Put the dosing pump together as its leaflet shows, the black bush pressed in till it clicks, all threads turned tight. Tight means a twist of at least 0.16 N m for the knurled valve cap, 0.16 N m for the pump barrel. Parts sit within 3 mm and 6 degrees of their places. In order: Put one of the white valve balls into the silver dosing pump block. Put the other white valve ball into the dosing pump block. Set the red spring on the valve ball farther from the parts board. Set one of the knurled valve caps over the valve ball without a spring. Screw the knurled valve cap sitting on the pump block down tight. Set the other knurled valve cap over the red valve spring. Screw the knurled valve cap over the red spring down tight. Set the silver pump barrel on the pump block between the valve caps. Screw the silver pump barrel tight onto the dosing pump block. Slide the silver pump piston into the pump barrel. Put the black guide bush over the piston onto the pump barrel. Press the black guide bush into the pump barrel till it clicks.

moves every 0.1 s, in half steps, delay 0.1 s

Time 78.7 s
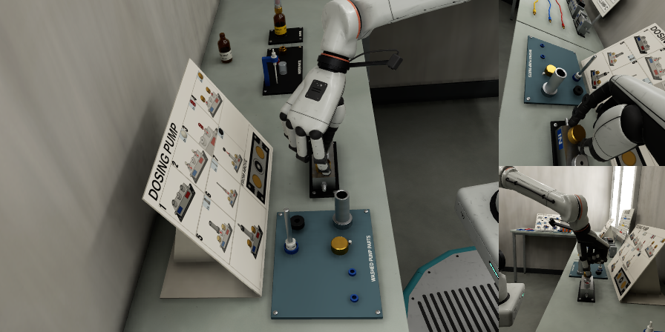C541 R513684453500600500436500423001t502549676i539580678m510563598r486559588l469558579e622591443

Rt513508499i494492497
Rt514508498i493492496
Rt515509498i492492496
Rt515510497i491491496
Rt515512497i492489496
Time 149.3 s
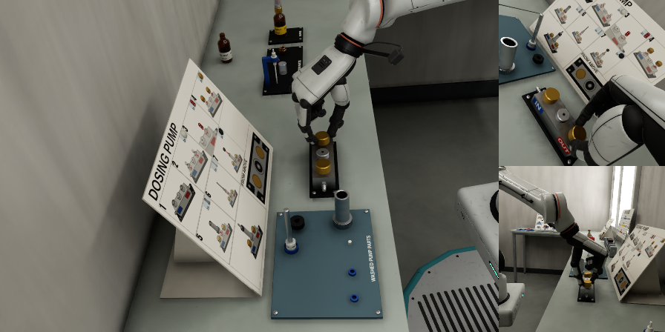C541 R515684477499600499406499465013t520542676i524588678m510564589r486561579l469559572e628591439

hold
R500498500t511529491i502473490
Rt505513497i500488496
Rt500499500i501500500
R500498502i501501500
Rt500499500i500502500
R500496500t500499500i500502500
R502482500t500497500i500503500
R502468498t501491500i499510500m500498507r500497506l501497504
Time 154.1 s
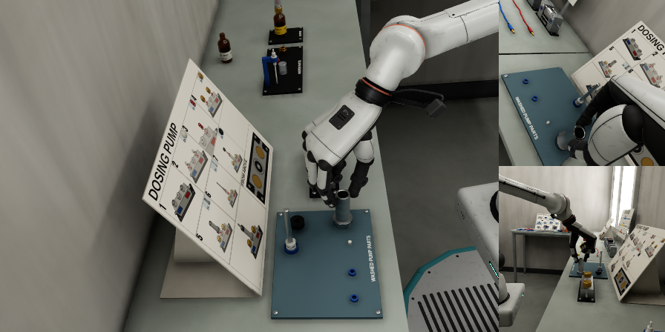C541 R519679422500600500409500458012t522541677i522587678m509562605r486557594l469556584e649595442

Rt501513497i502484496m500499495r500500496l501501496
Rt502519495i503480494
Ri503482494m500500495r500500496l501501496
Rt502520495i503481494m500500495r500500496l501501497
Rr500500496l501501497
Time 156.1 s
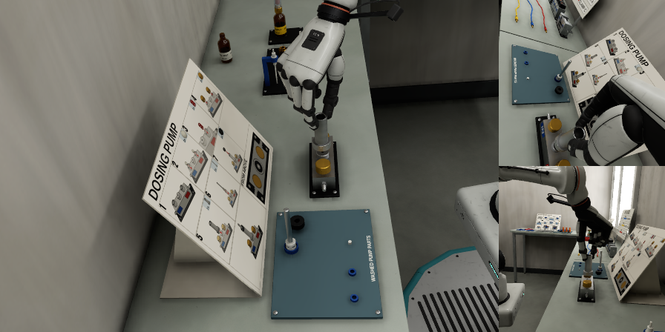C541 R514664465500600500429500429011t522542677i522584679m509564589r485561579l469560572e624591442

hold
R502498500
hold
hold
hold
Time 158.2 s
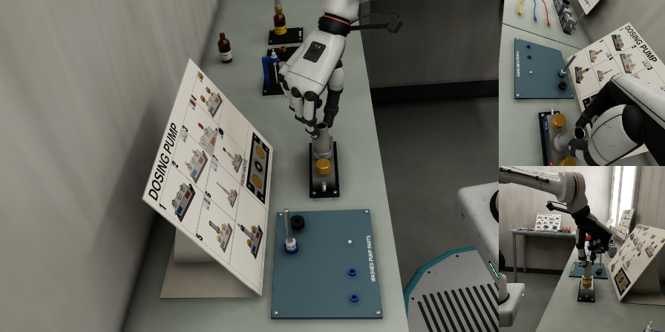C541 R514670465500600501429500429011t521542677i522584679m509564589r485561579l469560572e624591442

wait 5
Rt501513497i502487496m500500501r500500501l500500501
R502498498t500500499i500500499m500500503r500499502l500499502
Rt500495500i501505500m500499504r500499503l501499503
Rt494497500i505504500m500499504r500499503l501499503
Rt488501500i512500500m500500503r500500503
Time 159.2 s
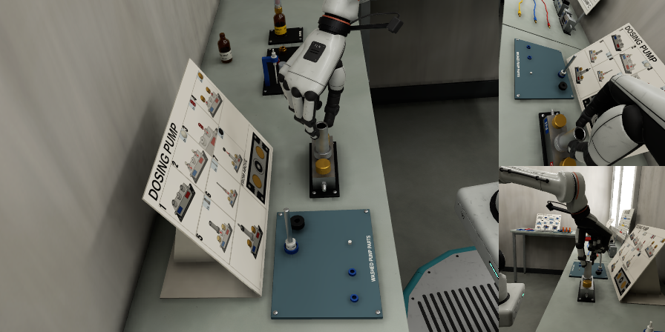C541 R514669465500600500429500429016t521538676i523587678m509564593r486560582l469559575e624591442

Rt483507500i515494500m500500502l501500502
Rt486509500i513491500m500500502r500500502
Rt495510500i505491500m500500502l501500502
Rt505512499i497488497r500499502
Rt512515498i492485495m500500502
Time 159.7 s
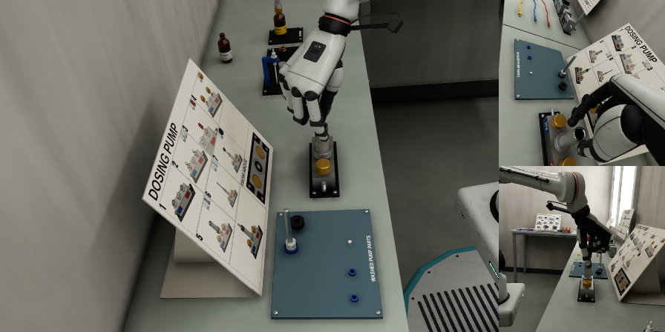C541 R514669465500600501429500429003t502547677i540578679m509564596r486560586l469558578e624591442

Rt514510499i493489496
Rt514509499
Rt514510499i494490496l500500501
Rt514511498r500500501
Rt515512497i493490495
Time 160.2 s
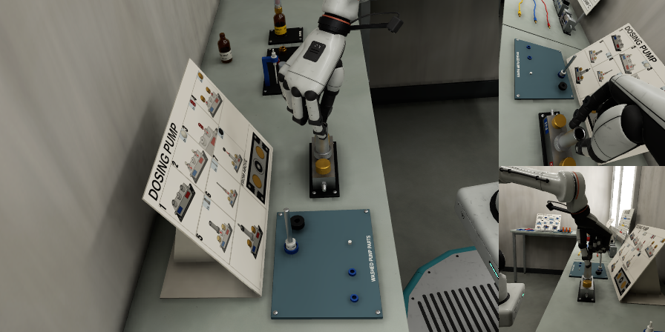C541 R514669465500600500429500429004t507546677i535578679m509564598r486559587l469558579e624591442

Rt516513496i493489495m500500501
Rt516514496i493488495
Rt514516495i495486494
Rt512518495i497485495
Rt504501499i497501499
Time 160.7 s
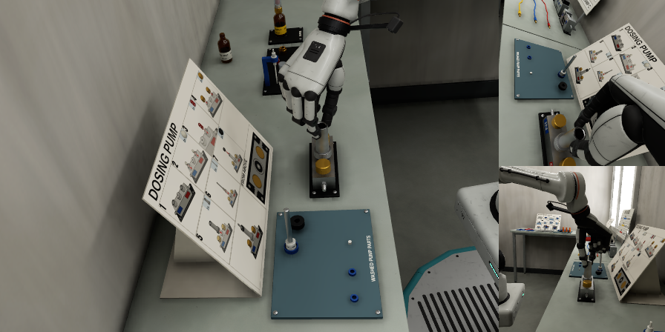C541 R514669465500600501430500429011t519541677i523583679m509564599r486559588l469558579e624591442

Rt502498500i499503500
Rt501496500i500505500
Rt498498500i503503500
Rt491500500i509501500
Rt485505500i515496500
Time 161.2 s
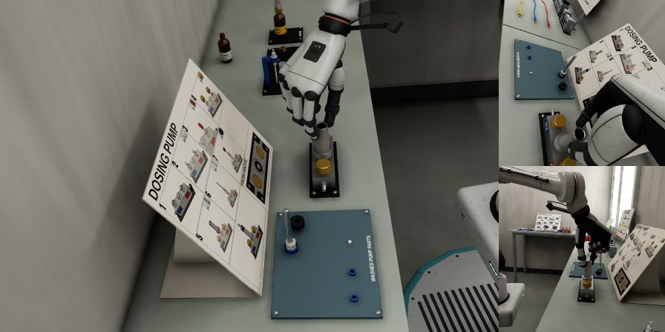C541 R514669465500600500429500429017t517537677i526588679m509564599r486559588l469558579e624591442

Rt484509500i515492500
Rt491510499i509491499
Rt501511499i500489498
Rt509514498i493486496
Rt513515498i492485496
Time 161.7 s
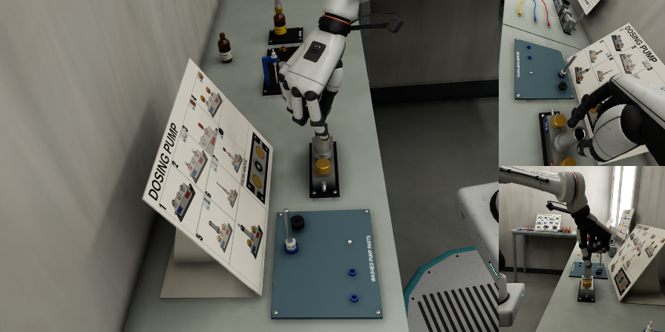C541 R514669465500600501429500429001t503548677i539576678m509564599r486559588l469558579e624591442

Rt514510499i494490497
Ri494490496
Rt515510498i494491495
Rt515512497i493490495
Rt516513497i493490495
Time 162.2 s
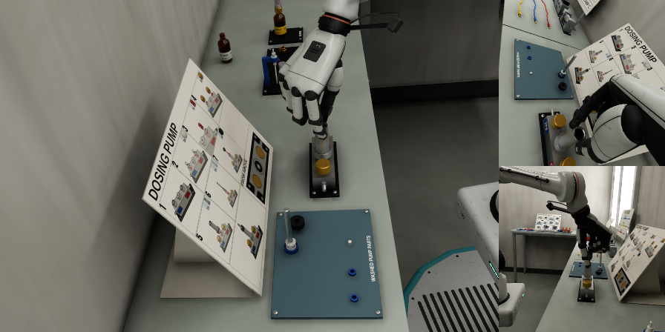C541 R514669465500600500429500429004t507545677i535578678m509564599r486559588l469558579e624591442

Rt516514496i493488495
Rt515516495i494487494
Rt513517495i495486495
Rt511518495
Rt502499499i498502500
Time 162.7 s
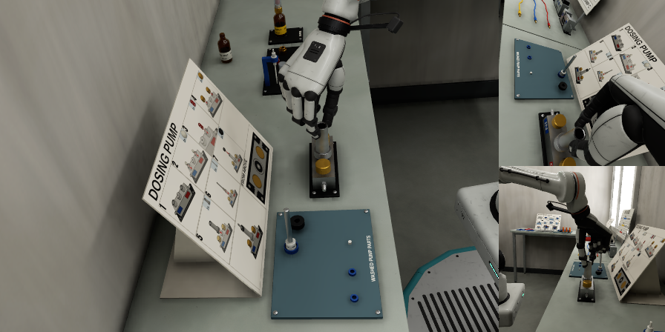C541 R514669465500600501430500429011t521541677i522584679m509564599r486559588l469558579e624591442

Rt500496500i500505500
Rt498496500i501505500
Rt494499500i507502500
Rt487503500i513498500
Rt484508500i516493500
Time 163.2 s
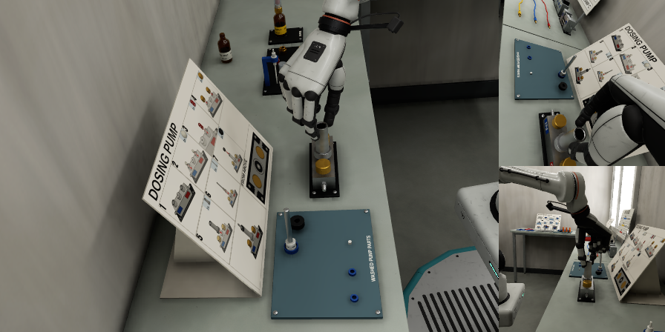C541 R514669465500600500429500429017t517537677i527588679m509564599r486559588l469558579e624591442

Rt487510500i511491500
Rt497510499i503490498
Rt506513499i495487497
Rt512515498i492485495
Rt514510499i494490497
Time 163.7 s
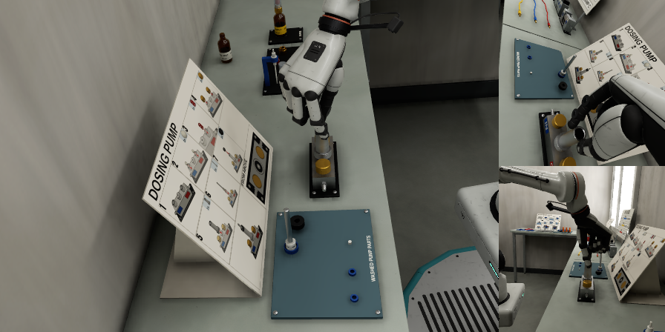C541 R514669465500600500429500429000t504548677i538576678m509564599r486559588l469558579e624591442

Rt514510499
Rt514510498i494490496
Rt514511497i493490495
Rt515512497i493490495
Rt516514496i493489494
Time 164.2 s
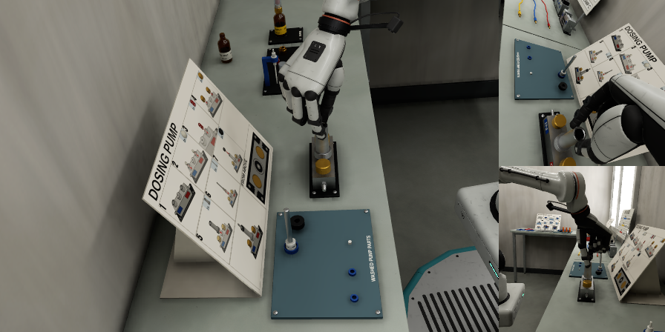C541 R514669465500600500429500429006t508544677i533579679m509564599r486559588l469558579e624591442

Rt516515496i494488495
Rt514517495i495486495
Rt512518495
Rt503500499i497501500
Rt501497499i499504499
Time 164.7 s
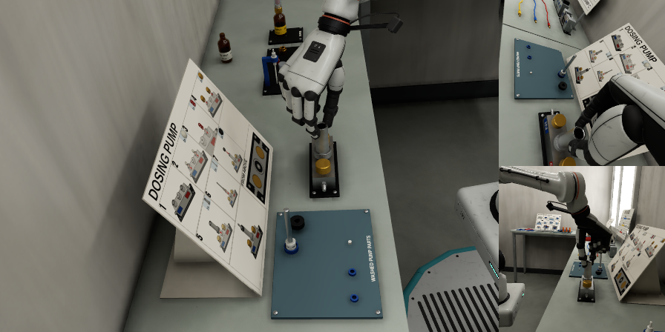C541 R514669465500600501430500429011t521541677i523584679m509564599r486559588l469558579e624591442

Rt500496499i500505499
R502500500t496498500i504503500
Rt489501500i510500500
Rt484506500i515494500
Rt485509500i514491500
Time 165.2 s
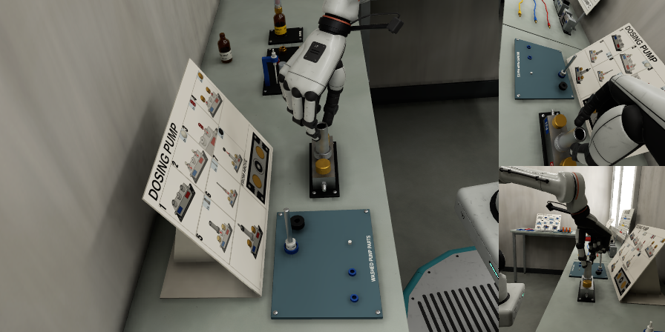C541 R514670465500600500429500429015t510539677i533586678m509564599r486559588l469558579e624591442

Rt493510500i507491500
Rt503512499i498489498
Rt511514499i493486496
Rt513515498i493486495
Rt514510499i494490496
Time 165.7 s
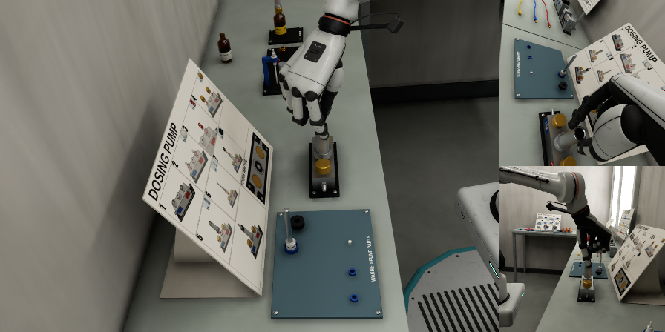C541 R514670465500600501429500429000t504548677i538576678m509564599r486559588l469558579e624591442

Rt514510499
Rt515510498i493490496
Rt515511497i493490495
Rt516512496i493489494
Rt516514496i494488495
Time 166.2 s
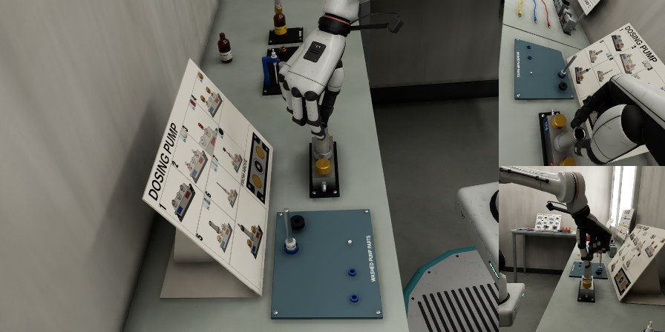C541 R514670465500600500429500429008t510543677i531581679m509564599r486559588l469558579e624591442

Rt515516496i495487495
Rt513517495i496485495
Ri498485495
Rt502498499i498502499
Rt500496500i500505500
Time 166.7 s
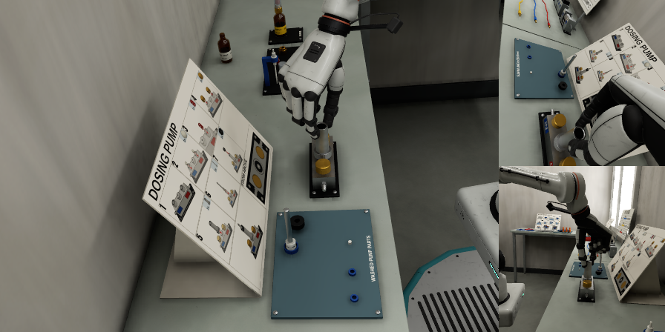C541 R514670465500600500430500429012t521540677i522585679m509564599r486559588l469558579e624591442

Rt498496500i502504500
Rt492499500i508502500
Rt486504500i514497500
Rt483509500i515492500
Rt489510500i510491500
